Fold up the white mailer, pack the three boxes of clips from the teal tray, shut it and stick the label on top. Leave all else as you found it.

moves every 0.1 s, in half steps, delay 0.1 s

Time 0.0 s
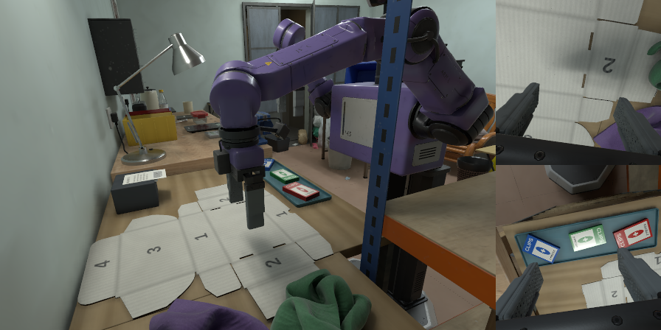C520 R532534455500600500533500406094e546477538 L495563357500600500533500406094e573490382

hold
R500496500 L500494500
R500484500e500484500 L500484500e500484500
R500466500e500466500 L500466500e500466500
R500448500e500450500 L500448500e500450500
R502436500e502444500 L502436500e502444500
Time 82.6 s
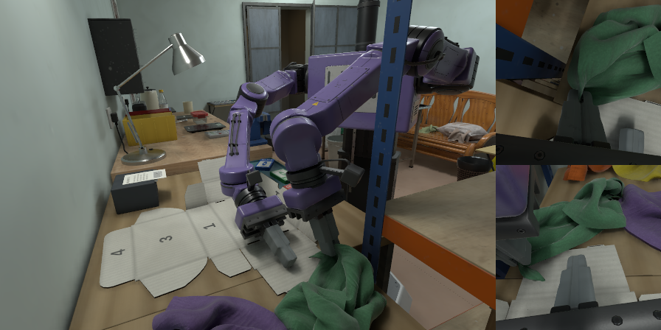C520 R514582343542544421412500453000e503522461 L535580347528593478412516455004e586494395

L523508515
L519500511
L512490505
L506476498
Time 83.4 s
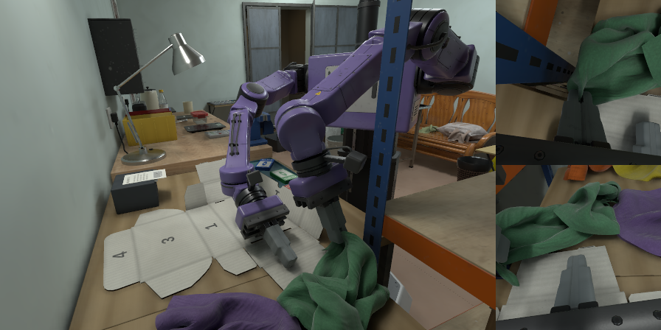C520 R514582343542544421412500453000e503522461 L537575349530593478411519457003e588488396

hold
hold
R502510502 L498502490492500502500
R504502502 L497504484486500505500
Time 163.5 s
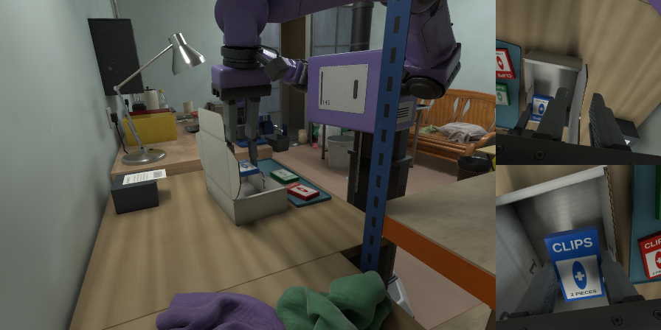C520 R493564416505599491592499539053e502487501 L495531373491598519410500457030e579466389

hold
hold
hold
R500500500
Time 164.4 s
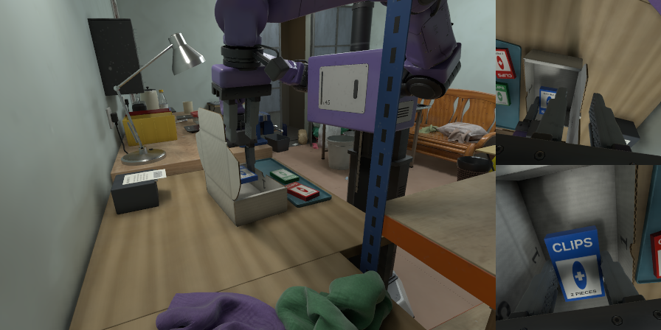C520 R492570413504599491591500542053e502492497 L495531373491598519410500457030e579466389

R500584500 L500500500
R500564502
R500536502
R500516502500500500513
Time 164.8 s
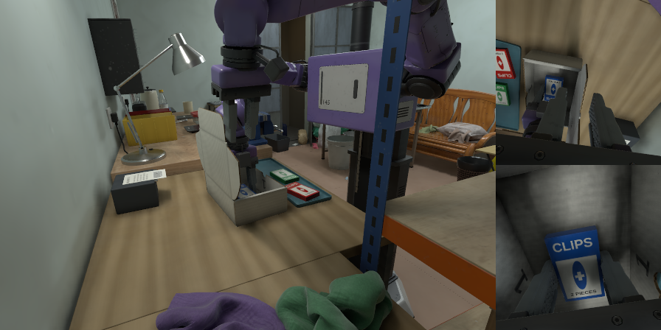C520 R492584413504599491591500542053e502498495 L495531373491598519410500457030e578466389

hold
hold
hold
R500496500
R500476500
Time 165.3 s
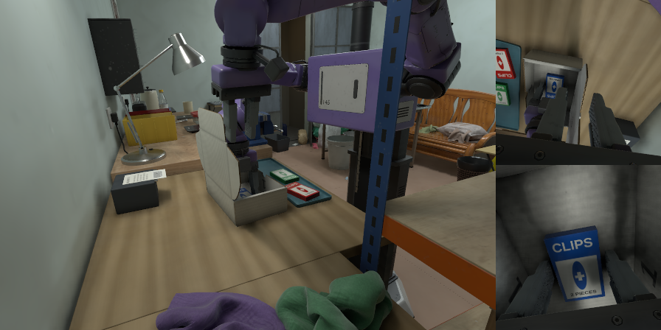C520 R492585413505599491591500542066e502499495 L495531373491598519410500457030e578466389

R500450500e499476512
R500422500e499464516
R504404504e499454524
R519402521
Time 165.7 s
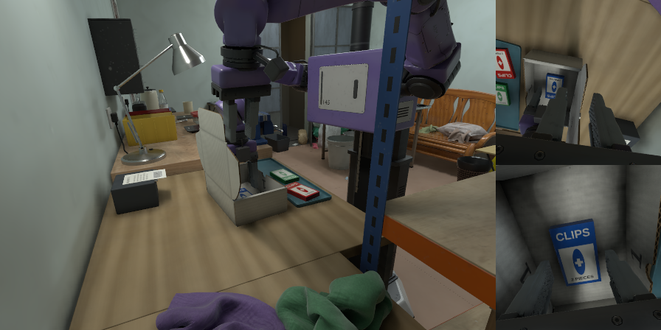C520 R493571414504599491591500542066e502493498 L495531373492598519410500457030e578466389

R542414542502500502504
R565446567506500502500
R584478586508500504500
R594504598510498504500e502444556
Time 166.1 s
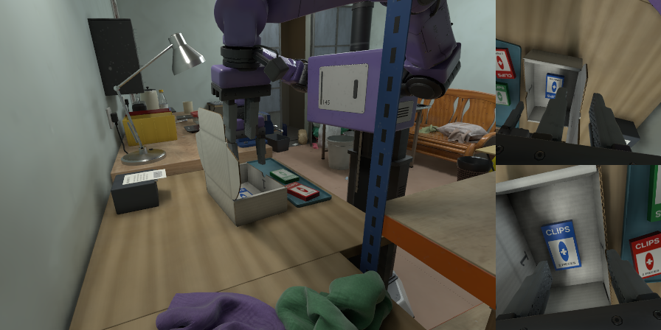C520 R502562423503600493591501542070e502480506 L495531373492598519410500457030e578466389

R597518600510498504500e504454550
R592528596
R584534590508500502500
R572532577508500502500
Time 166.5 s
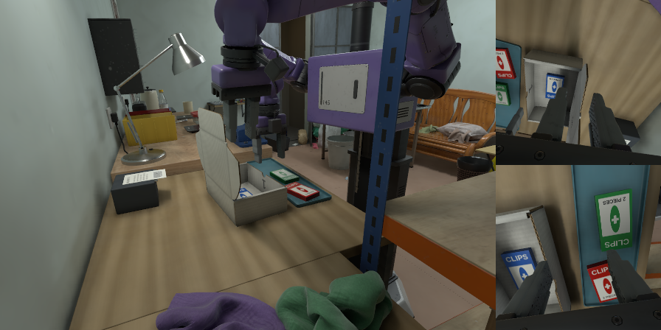C520 R518566439500600497590501543070e503473514 L495531373492598519410500457030e578466389

R557528562
R536518536
hold
hold
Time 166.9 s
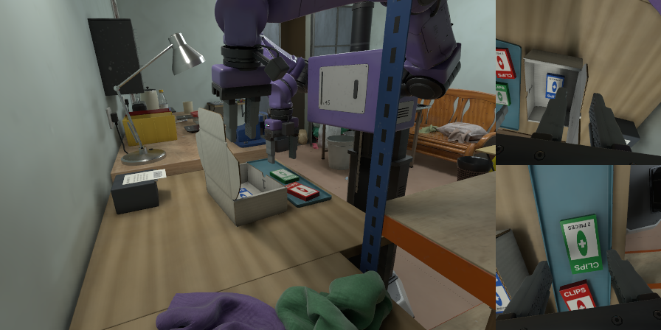C520 R525569447500600499590501543070e505470515 L495531373491598519410500457030e578466389

hold
hold
R502514500e492512494
R502530500
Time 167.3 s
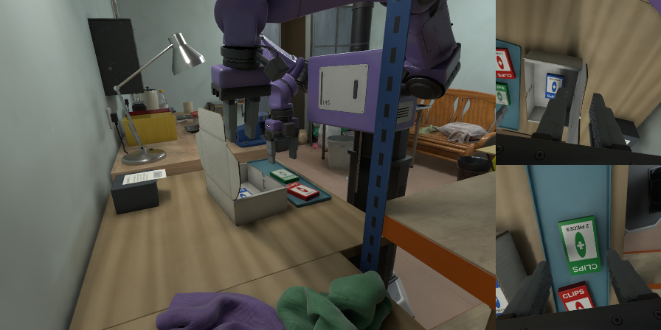C520 R525570447500600500590500543070e504470515 L495531373491598519410500457030e578466389

R502546500
R500554502
R500554502
R500548502
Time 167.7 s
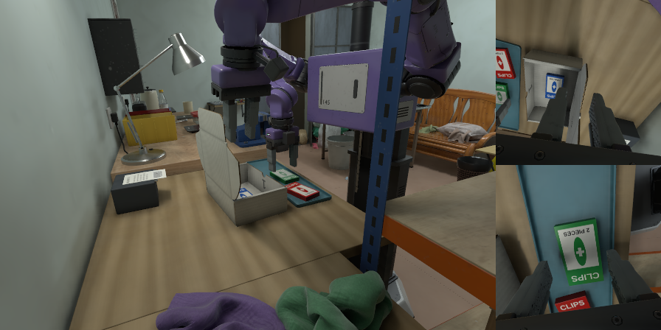C520 R525579447500600500590500543070e503474511 L495531373492598519410500457030e578466389

R498530500
R496516498
R496512498
R498514498
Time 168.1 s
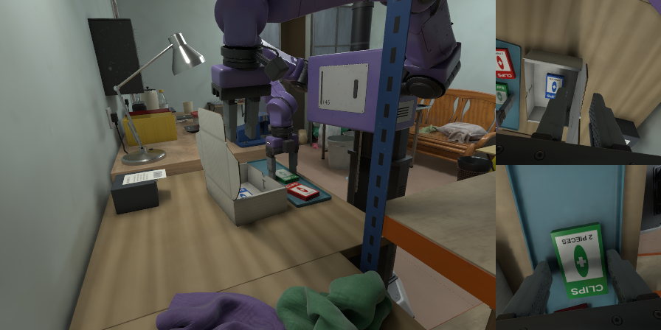C520 R525583447500600500590500543070e503476509 L495531373491598519410500457030e578466389

R500512500
R502506500500500500480
R506502504e498504500
R512500505e500502500
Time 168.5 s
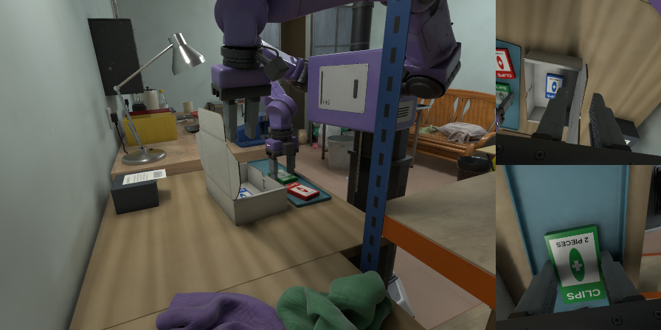C520 R525585447500600500590500543053e503477509 L495531373491598519410500457030e578466389

hold
R506496504
R502474502
R498448498
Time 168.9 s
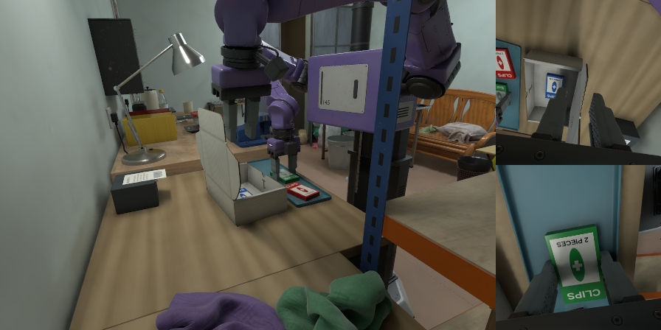C520 R526582448500600500590500543053e503476509 L495531373492598519410500457030e578466389

R485422485
R469412467e505478524
R441420441e500498504
R418442418e497520478
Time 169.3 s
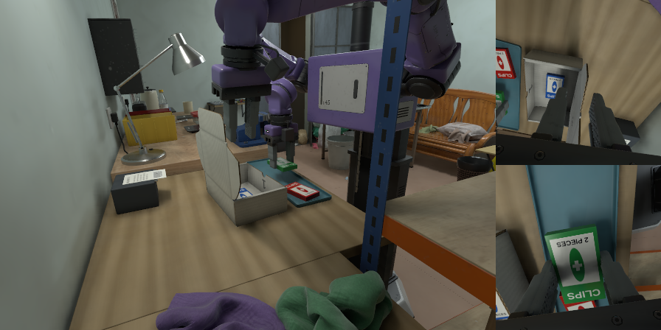C520 R522570443500600500590500543053e504472513 L495531373491598519410500457030e578466389

R404464404500502500500e496536456
R401478398500502500500e499546442
R403490400e505554434
R408498404e511560427
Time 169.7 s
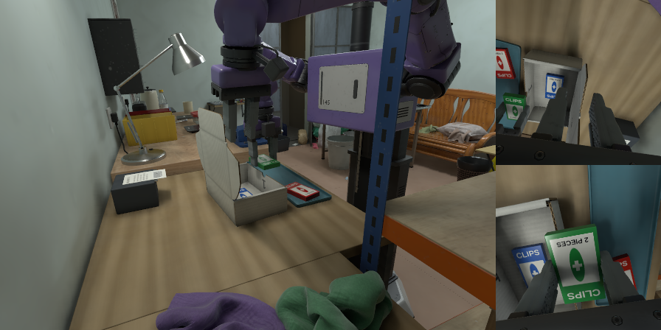C520 R503564424501600501591499542053e503480504 L495531373491598519410500457030e578466389

R420504417e513560435
R435504435
R460504462
R481502483
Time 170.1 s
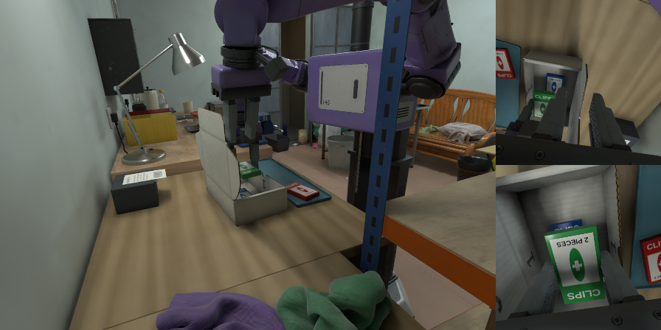C520 R493565414501600500591499542053e506489494 L495531373491598519410500457030e579466389

hold
hold
hold
R500520500
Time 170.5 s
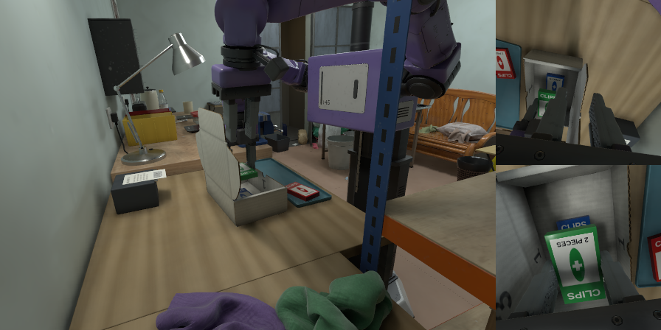C520 R492565413500600500591500542053e506489494 L495531373491598519410500457030e578466389

R500542498
R500566498
R500574498
R502570500
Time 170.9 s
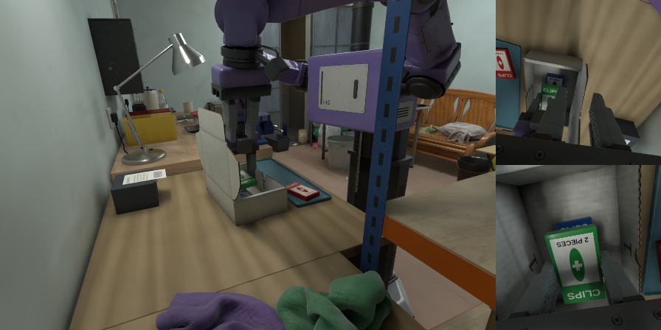C520 R492574413500600500591500542053e506494492 L495531373491598519410500457030e578466389

R500554502
R500530502
R500512502500500500513
R500502500
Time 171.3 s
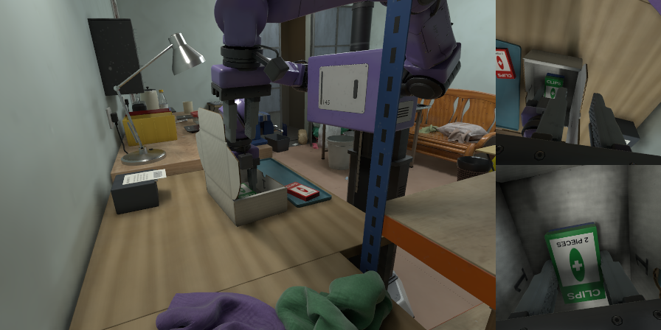C520 R492581413500600500591500542054e506497491 L495531373491598519410500457030e578466389

hold
hold
R500496500
R500474500
R502448500e499476512
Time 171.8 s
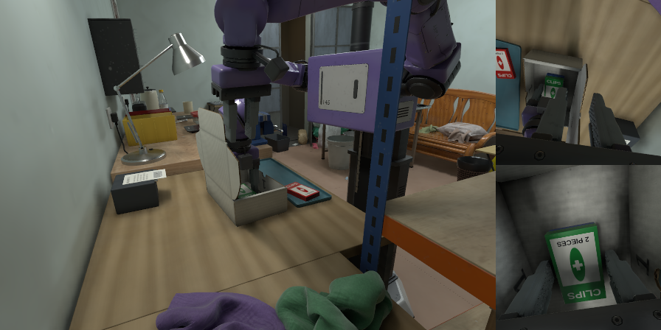C520 R492581413500600500591500542066e506497491 L495531373492598519410500457030e578466389

R504416502e499460516
R514402503
R552414508500494500500
R593444512500490500504
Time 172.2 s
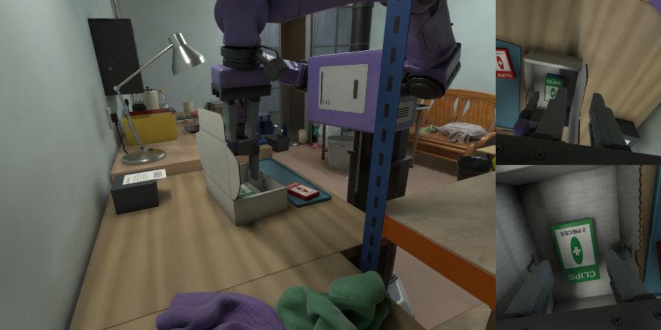C520 R494567413500600500591500542066e506488494 L495531373492598519410500457030e578466389

R625478516500486500500e515450511
R637504518502484500500e516466501
R637522518502484500500
R629534518500486500500
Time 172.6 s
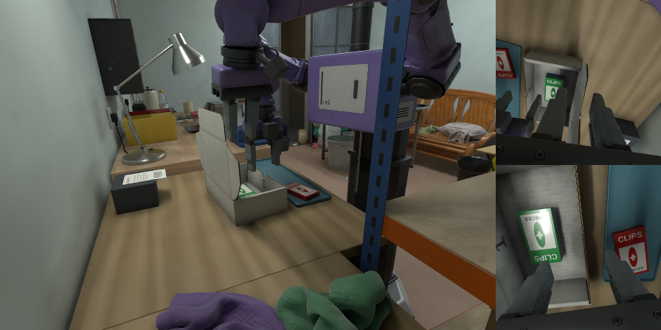C520 R517564416499600500586500551070e509481495 L495531373491598519410500457030e578466389

R607534515500488498500
R585530512500490498500
R550518508
hold
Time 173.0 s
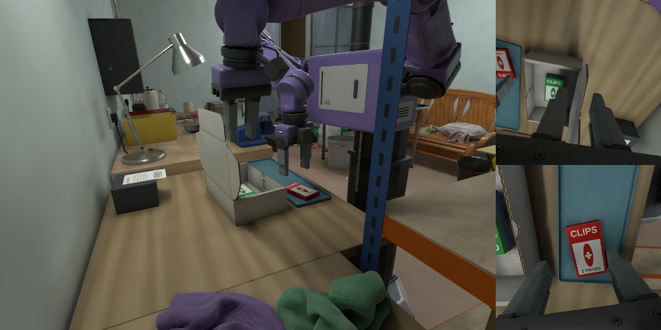C520 R532569418500600500583500556070e513479492 L495531373491598519410500457030e578466389

hold
R500500500
hold
hold
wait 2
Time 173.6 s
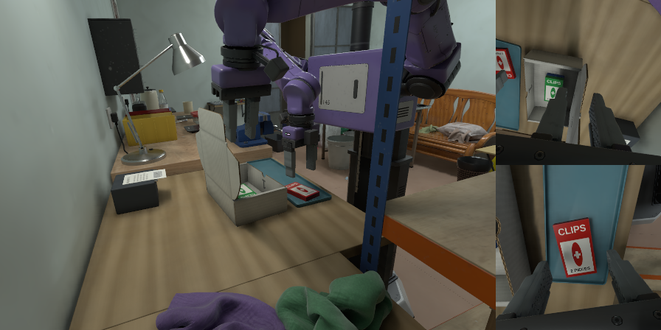C520 R534569419500600500583500556070e513479492 L495531373491598519410500457030e578466389

R500498500
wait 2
R500518500e496514496
R500536500e496522490
R500556500e495530486
R500560500e497532482
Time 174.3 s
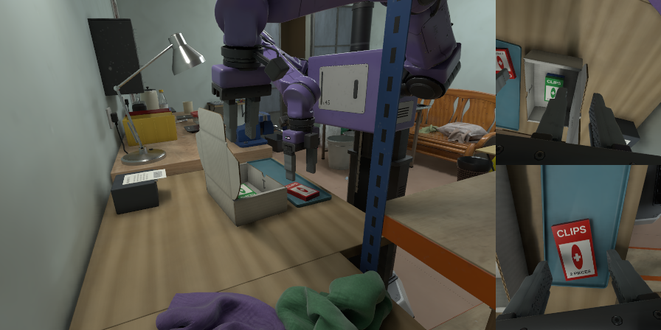C520 R534574418500600500583500556070e512482490 L495531373491598519410500457030e578466389

R502562502
R502554500
R500536500
R500518500500500500480
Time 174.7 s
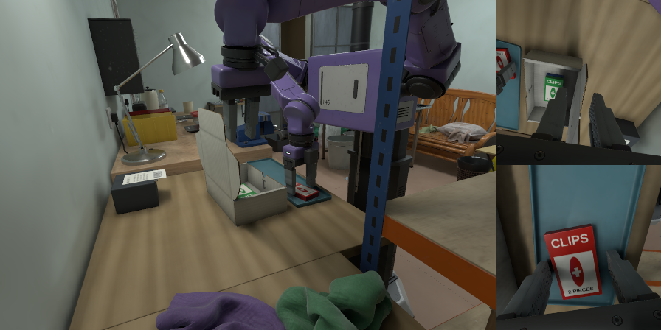C520 R534584418500600500583500556069e512487487 L495531373491598519410500457030e578466389

R498504498
R496500498
hold
R498496500
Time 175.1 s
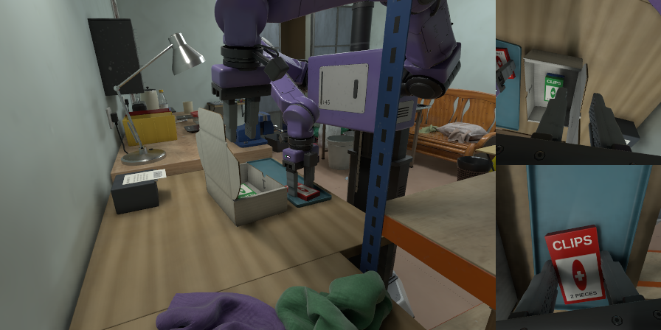C520 R534585418500600500583500556053e512487487 L495531373491598519410500457030e578466389

R500478500
R498454500
R488428499500502500500e497466522
R472414497500504500500e491468528
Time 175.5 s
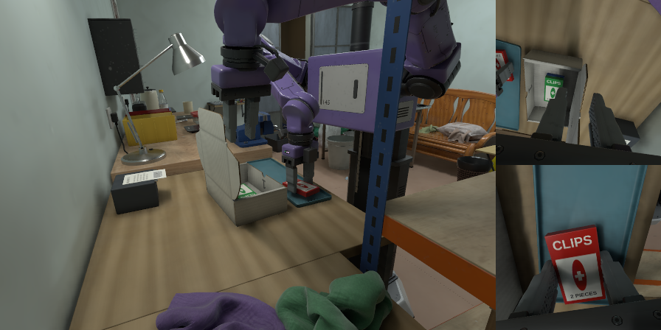C520 R533578418500600500583500556053e512484489 L495531373491598519410500457030e578466389

R438418493500508500500
R405436488500510500500
R381458487500512500500
R373474486500514500500
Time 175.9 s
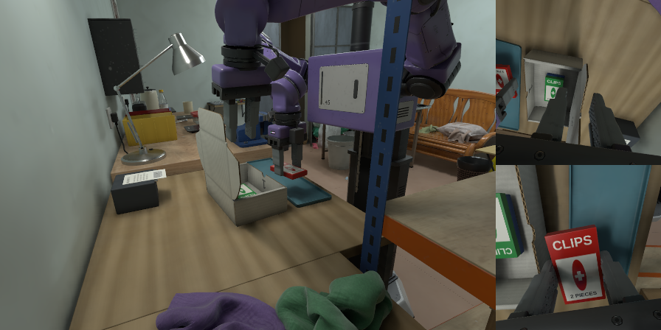C520 R519566416500600500586500551053e509481494 L495531373491598519410500457030e578466389

R375488486500514500500e480532505
R381496485500514502500e482540499
R399502488500512502500e488538495
R420504492500510502500
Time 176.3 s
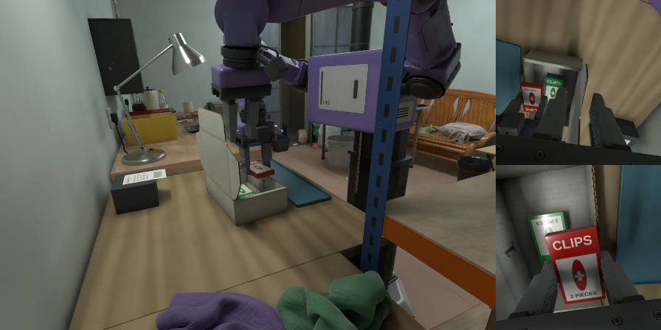C520 R497565414500600500590500543053e506487494 L495531373491598519410500457030e579466389

R452502496
hold
hold
R500500500
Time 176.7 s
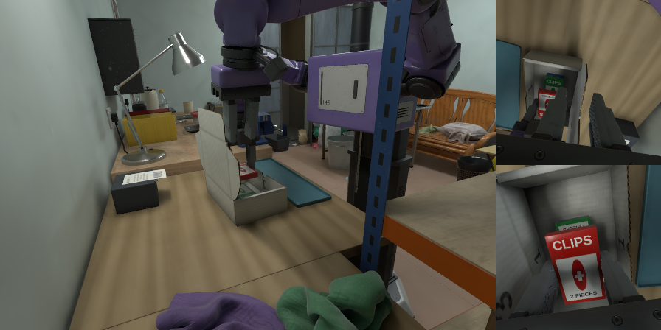C520 R492565414500600500591500542053e506489494 L495531373491598519410500457030e578466389

hold
hold
Re490516504
Re480534511
R500500500e475550513
